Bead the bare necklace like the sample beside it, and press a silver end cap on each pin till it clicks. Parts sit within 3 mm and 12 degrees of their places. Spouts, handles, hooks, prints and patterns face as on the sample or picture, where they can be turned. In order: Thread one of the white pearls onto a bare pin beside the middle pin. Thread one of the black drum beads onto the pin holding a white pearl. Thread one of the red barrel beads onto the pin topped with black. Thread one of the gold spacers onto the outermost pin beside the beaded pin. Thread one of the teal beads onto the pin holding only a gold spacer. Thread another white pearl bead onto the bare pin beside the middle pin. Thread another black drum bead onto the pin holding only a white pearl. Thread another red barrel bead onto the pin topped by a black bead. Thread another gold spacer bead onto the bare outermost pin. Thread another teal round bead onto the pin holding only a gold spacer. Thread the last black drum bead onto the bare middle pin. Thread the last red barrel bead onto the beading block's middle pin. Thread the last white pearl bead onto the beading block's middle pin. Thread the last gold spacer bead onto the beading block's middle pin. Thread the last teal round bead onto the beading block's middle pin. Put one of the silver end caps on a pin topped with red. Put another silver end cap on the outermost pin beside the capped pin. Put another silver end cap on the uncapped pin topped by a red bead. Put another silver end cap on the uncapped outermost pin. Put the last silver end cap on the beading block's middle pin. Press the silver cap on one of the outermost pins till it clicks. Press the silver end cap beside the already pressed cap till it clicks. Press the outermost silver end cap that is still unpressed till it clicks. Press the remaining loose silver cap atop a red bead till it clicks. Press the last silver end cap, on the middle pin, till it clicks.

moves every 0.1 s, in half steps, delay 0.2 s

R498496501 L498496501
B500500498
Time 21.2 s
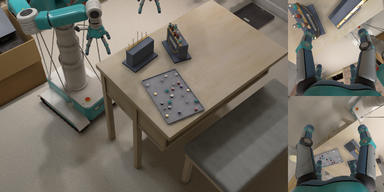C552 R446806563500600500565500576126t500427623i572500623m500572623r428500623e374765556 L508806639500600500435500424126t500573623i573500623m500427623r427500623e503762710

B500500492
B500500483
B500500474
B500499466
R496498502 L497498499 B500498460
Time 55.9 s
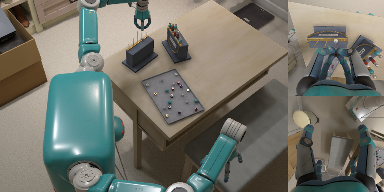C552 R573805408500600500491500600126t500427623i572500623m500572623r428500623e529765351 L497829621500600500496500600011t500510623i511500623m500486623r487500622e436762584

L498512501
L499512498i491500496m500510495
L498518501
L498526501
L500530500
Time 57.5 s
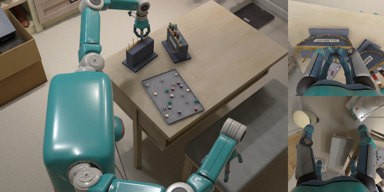C552 R573805408500600500491500600126t500427623i572500623m500572623r428500623e529765351 L496843621500600500496500600011t500511623i511500623m500486623r487500623e439765585

L497482499t500503500i504500500m500496500r496500500
L500464500t500509500i509500500m500492500r492500500
L502444499500504500500t500509500i509500499m500494500
L509434496500508500500
L538452478500510500500
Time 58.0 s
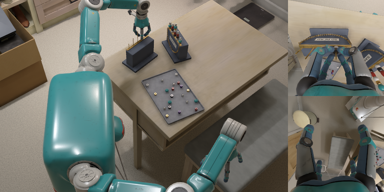C552 R573805408500600500491500600126t500427623i572500623m500572623r428500623e529765351 L497840621500600500496500600021t500516623i516500624m500482623r482500623e438764585

L571480458500510500500
L587504446500510500500
L585514440500510500500
L578522435500510500500
L572526433500510500500
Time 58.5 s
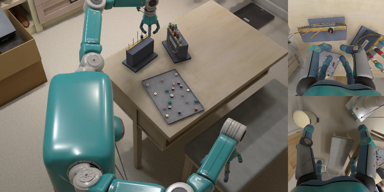C552 R574806408500600500490500600126t500427623i572500623m500572623r428500623e529765351 L512832612500600500505500600031t500522623i523500623m500478623r477500623e447766585

L571532429500510500500e564512495
L565534427500510500500
L560534426500510500500
L555540424500510500500
L551544421499510498500
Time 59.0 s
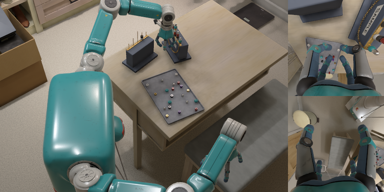C552 R574805408500600500490500600126t500427623i572500623m500572623r428500623e529765351 L530840595500600500514500599031t500522623i523500623m500478623r477500623e461769584

L546548423500510500500
L540554424500510500500
L532560427500510500500
L523560441499510498500
L515554457499510498500
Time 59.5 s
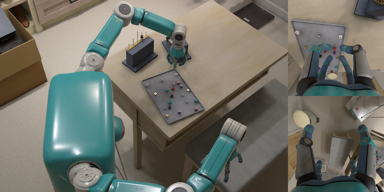C552 R573805408500600500491500600126t500427623i572500623m500572623r428500623e529765351 L545855572499600500524500597031t500522623i523500623m500478623r477500623e479777579

L507540477499508498500
L502524490500506500500
L499510498
hold
hold
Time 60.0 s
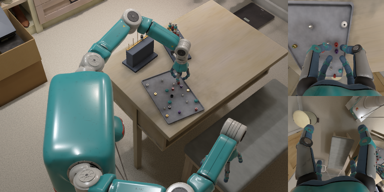C552 R573805408500600500491500600126t500427623i572500623m500572623r428500623e529765351 L548866564500600500531500595031t500522623i523500623m500478623r477500623e484782577

hold
hold
L498522501t500495500i496500500m500505500r504500500
L498546501
L496548502t500495500i496500500m500505500r504500500
L498532501t500495500i496500500m500505500r505500500
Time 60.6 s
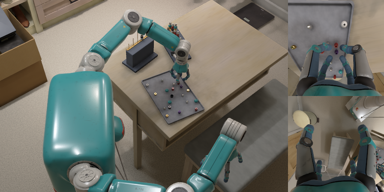C552 R573805408500600500490500600126t500427623i572500623m500572623r428500623e529765351 L548868564500600500531500595029t500521623i522500623m500478623r478500623e484783577

L498518501t500495500i496500500m500505500
L497508499t500495500i496500500m500505500r505500500
Lt500495500i496500500m500505500r505500500
Lt500495500i496500500m500505500r505500500
Lt500501500i496500500m500501499r505500500
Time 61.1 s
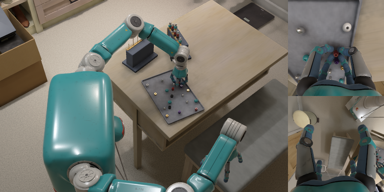C552 R573805408500600500490500600126t500427623i572500623m500572623r428500623e529765351 L548877565500600500531500595014t500513623i516500623m500486623r484500623e486788576

Li495500500r505500500
Lt500501499i497500500r500500499
L500494500t500494498i495500497m500508497r506500497
L500482500t500490496i491500494m500513495r511500494
L498464501t500490495i489500493m500514493r513500493
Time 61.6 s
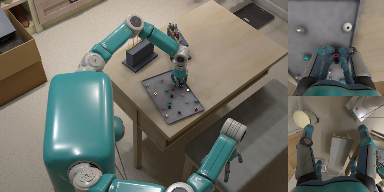C552 R573805408500600500490500600126t500427623i572500623m500572623r428500623e529765351 L548877565500600500531500595013t500513623i513500624m500487623r488500624e486788576

L494442505500496500500t500493497i492500496m500511495r510500495e485464509
L488424512500492500500e478452510
L473416528500490500500e458454519
L456416543500490500500m500511494e441458525
L445420557500490500500e428454525
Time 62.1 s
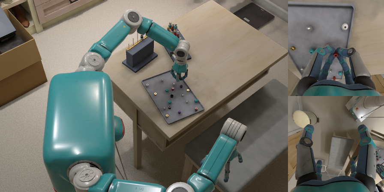C552 R573805408500600500490500600126t500427623i572500623m500572623r428500623e529765351 L547866566500600500528500596009t500511623i512500623m500488623r489500623e483781578

L439426564500490500500
L437436567500490500500
L436442570500490500500
L433446573500490500500
L431448574500490500500t500492496
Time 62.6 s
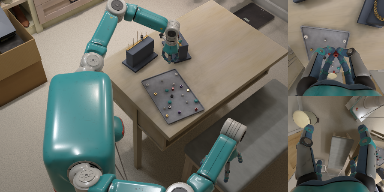C552 R573805408500600500490500600126t500427623i572500623m500572623r428500623e529765351 L531845583500600500518500598009t500511624i512500623m500488623r489500623e460769585

L430452577500490500500
L430456577501490502500
L430460577500490500500
L430464577500490500500
L436470570500490500500
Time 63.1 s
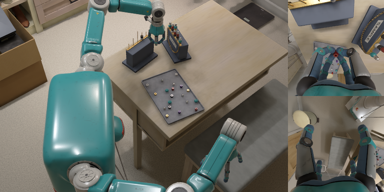C552 R573805408500600500490500600126t500427623i572500623m500572623r428500623e529765351 L515833601500600500510500600009t500511623i512500623m500488623r489500623e445765585

L445478561500490500500
L459488544500488500500i493500497m500512494
L470494530501490502500
L483498517501492502500
L493500508500494500500
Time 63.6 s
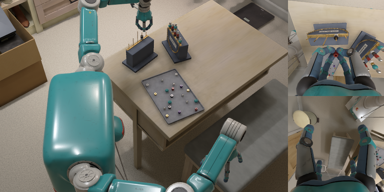C552 R573805408500600500490500600126t500427623i572500623m500572623r428500623e529765351 L499827618500600500500500600009t500511623i512500623m500488623r489500623e436762584

hold
L498500501
hold
hold
hold
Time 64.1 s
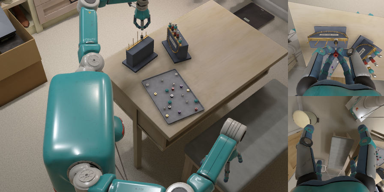C552 R573805408500600500490500600126t500427623i572500623m500572623r428500623e529765351 L497827621500600500495500600009t500511624i512500623m500488623r489500623e435762584

L497514499
L498530501
L498530501
L498520501
L497514499t500491495i494500497m501512494
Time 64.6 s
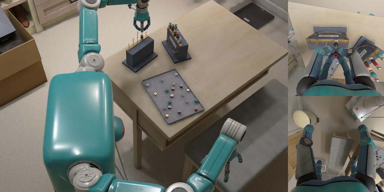C552 R573805408500600500491500600126t500427623i572500623m500572623r428500623e529765351 L497831621500600500496500600009t500511624i512500623m500488623r489500623e436763584

L499512498
L500520500
L498528501
L497522499m501513494r509499496
L499512498m501513494r509499496
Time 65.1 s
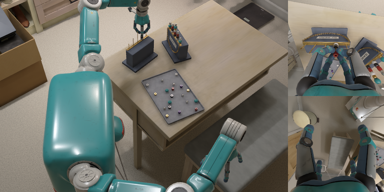C552 R573805408500600500490500600126t500427623i572500623m500572623r428500623e529765351 L497837621500600500496500600009t500510623i512500623m500488623r489500623e437763585

Lm501513493
Lm501513493r509499495
L497498499m501513493r509499495
Lm501513493r509499495
Li493499497m502513493r509499496
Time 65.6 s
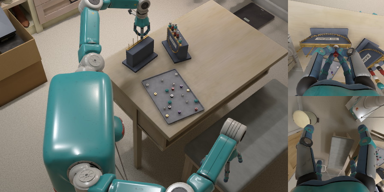C552 R573805408500600500490500600126t500427623i572500623m500572623r428500623e529765351 L497840621500600500496500600009t500511623i512500623m500488623r489500623e438764585

Lm502513493r509499496
Lt500495498i497500499m501507497r504500498
L498498501t500499500i501500500m500501500r500500499
Lt500501500i502500500m500499500r499500500
Lt500503500i503500500m500497500r498500500
L500490500t500504500i504500500m500496500r497500500
L499472498t500508500i508500500m500492500r493500500
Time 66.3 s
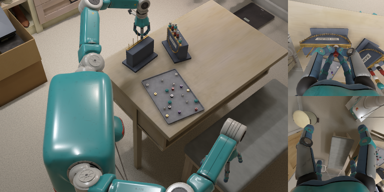C552 R573805408500600500490500600126t500427623i572500623m500572623r428500623e529765351 L497840621500600500496500600011t500512624i513500623m500487624r487500623e438764585

L501450497500502500500t500507499i505500500m500494499r493500500
L504430494500506500500
L516430473500508500500
L535446442500510500500
L548470418500512500500
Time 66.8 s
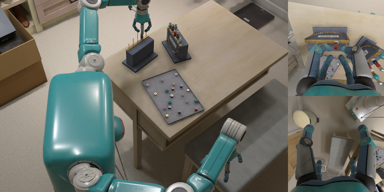C552 R573805408500600500490500600126t500427623i572500623m500572623r428500623e529765351 L497831620500600500498500600027t500520623i520500623m500480623r481500623e436763584

L549498406500512500500
L546518399500510500500
L537530399500510500500
L530538400500510500500
L525544402500510500500
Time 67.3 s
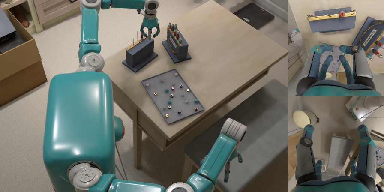C552 R573805408500600500490500600126t500427623i572500623m500572623r428500623e529765351 L509826599500600500507500600028t500521623i520500623m500479623r480500623e439762584

L521548404497510499500
L515552405497510499500e538510502
L510556407500510500500e545512501
L506560409500510500500e547514500
L500568414500510500500
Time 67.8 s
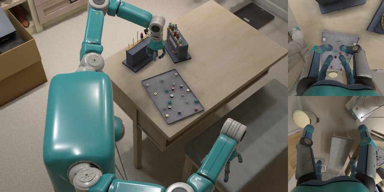C552 R573805408500600500490500600126t500427623i572500623m500572623r428500623e529765351 L516840570500600500518500598028t500521623i520500623m500479623r479500623e450766585

L498570419500510500500
L494572430500510500500
L492568446499510498500
L495554465499510498500
L497534484
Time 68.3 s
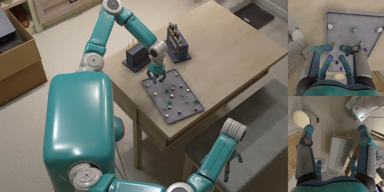C552 R573805408500600500490500600126t500427623i572500623m500572623r428500623e529765351 L517858550500600500526500597028t500521623i520500623m500479623r479500623e462772585

L498518496500504500500
L498506501
hold
hold
hold
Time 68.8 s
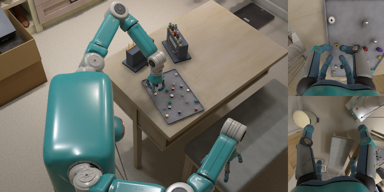C552 R573805408500600500491500600126t500427623i572500623m500572623r428500623e529765351 L516867546500600500532500595028t500521623i520500623m500479623r479500623e467776584

hold
L499518498t500499500i497500499m500502499r503500499
L499538498t500495498i492500497m500507497r509500497
L500540500t500499500i498500499m500501500r502500499
L500530500t500497499i495500498m500505499r505500498
L499520498t500501501i501500501m500498501r499500501
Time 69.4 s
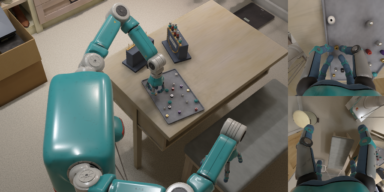C552 R573806408500600500490500600126t500427623i572500623m500572623r428500623e529765351 L516873546500600500531500595022t500518622i515500621m500483621r485500622e469780584

L498512501t500497499i496500499m500504499r504500499
L498506501t500501501i504500502m500498502r497500502
hold
Lt500501501r496500501
Lm500499500
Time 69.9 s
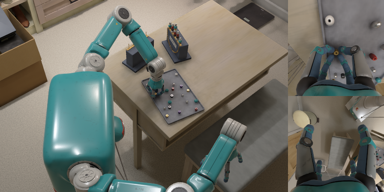C552 R573805408500600500490500600126t500427623i572500623m500572623r428500623e529765351 L516877546500600500532500595022t500518623i517500623m500483623r484500623e470782583

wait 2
L500498500t500495500i495500500m500505500r504500500
L500500500
Lt500495500i495500500m500505500r505500500
Lt500495500i495500500m500505500r505500500
Lt500495500i495500500m500505500r505500500
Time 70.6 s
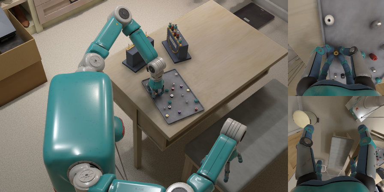C552 R573805408500600500490500600126t500427623i572500623m500572623r428500623e529765351 L516877546500600500532500595014t500513623i514500623m500486623r485500623e471782583

Lt500500499i494500500m500501500r505500500
Lt500498498i497500498m500504498r503500498
Lt500494497i492500495m500509495r507500496
Lt500493497i491500495m500510495r509500495
hold
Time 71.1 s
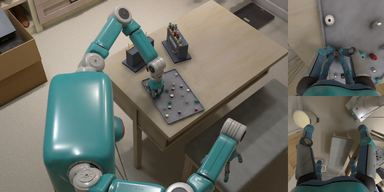C552 R573805408500600500490500600126t500427623i572500623m500572623r428500623e529765351 L516877546500600500532500595010t500512623i511500624m500488624r488500624e470782583

Li492500496
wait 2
L497494499
L497482499
L498468501
L499448507500496500500
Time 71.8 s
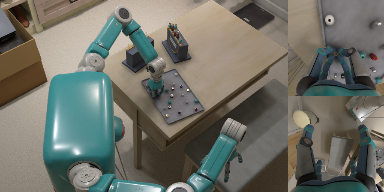C552 R573805408500600500490500600126t500427623i572500623m500572623r428500623e529765351 L516876545500600500532500595009t500511623i511500623m500488623r488500623e470781584

L496430515500492500500
L493422536500490500500
L488422559500490500500
L486428573500492500500
L485434582500492500500
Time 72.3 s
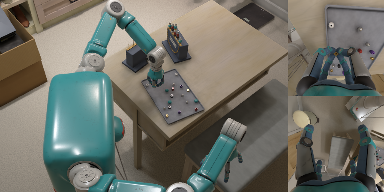C552 R573805408500600500490500600126t500427623i572500623m500572623r428500623e529765351 L515859553500600500525500597009t500511623i511500623m500488623r488500623e459772585

L485440586500490500500
L484446589500490500500
L483450592500490500500
L484454594500492500500
L483458596500492500500
